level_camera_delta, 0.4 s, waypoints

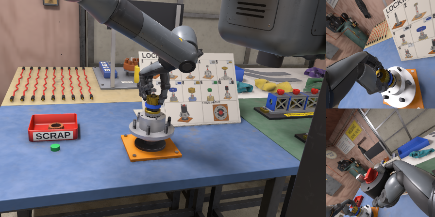R 378 160 1031, -95 26 -15, -16 0 99, 77, tips 10 1 123, 28 92 125, 6 95 125, -17 95 121. L -3 326 930, 0 100 0, 76 0 -65, 40, tips 17 -17 124, 26 -74 125, 6 -74 125, -14 -42 56. Base. Camera 505, 3 36 93, 100 -8 0

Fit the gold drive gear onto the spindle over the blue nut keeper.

R500498499500500500485t508542495i499476499m499487499r501494500 L497466498500500500514t500507500i501491500m500491500r500501504 B500500500
